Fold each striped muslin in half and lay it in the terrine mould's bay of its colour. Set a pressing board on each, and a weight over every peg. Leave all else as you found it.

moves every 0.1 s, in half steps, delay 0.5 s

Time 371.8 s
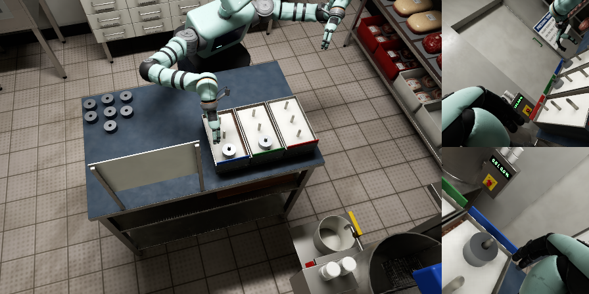C560 R490768421500600499511499401065t513500605i518578606m503578605e424743483 L608739512487590458529544585024t512479605i518443605m504443605e628764598

R430508510501530502500
R431510512501530502500
R431508512500530500500
R429508513500530500500
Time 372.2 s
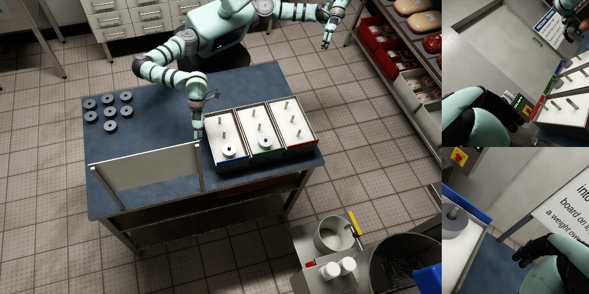C560 R476770422499600499491499400065t513500605i518578606m503578605e418744486 L608739512487590459529544585024t512479605i518443605m504443605e628764598

R429508513500530500500
R429510513501530502500m500501500
R427510514501528502500
R425510518500526500500
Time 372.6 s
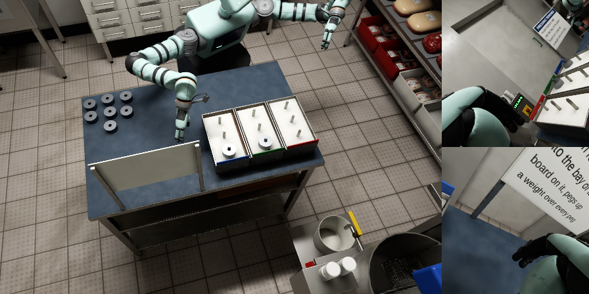C560 R459773424499600500465499406067t513499605i518579606m503579605e408745493 L608740512487590459529544585024t512479605i518443605m504443605e628764597

R422510524500524500500
R420512530500522500500t500499500i500501500
R418512534500522500500
R416512535501520502500e471508542
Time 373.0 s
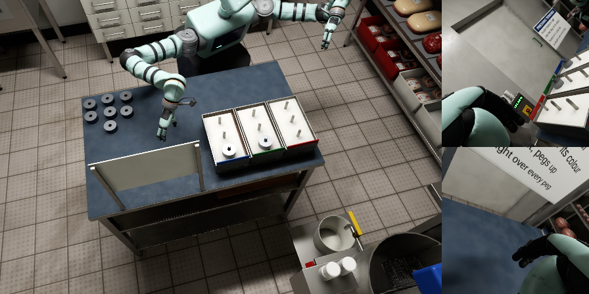C560 R445775426500600500446500416067t513499605i518579606m503579605e403746498 L608739512487590458529544585024t512479605i518443605m504443605e628764597

R416514535501520502500e475512540
R416514535500520500500m500501500
R416514535500520500500
R416514535501520502500
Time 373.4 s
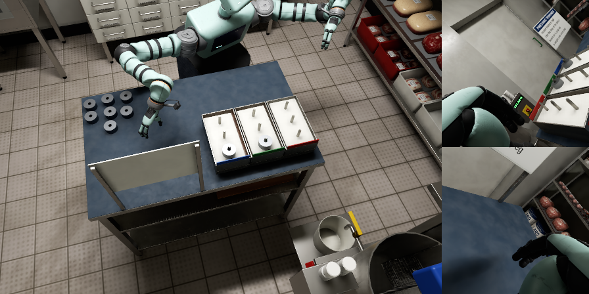C560 R427779431500600500432500427068t513499605i518579606m503580605e396746507 L607739512487590459529544585024t512479605i518443605m504443605e628764597

R416514535501520502500e485508539
R418514534500518500500i500501500e488512535
R425518530500516500500e490510531
R433522525500512500500e492508526
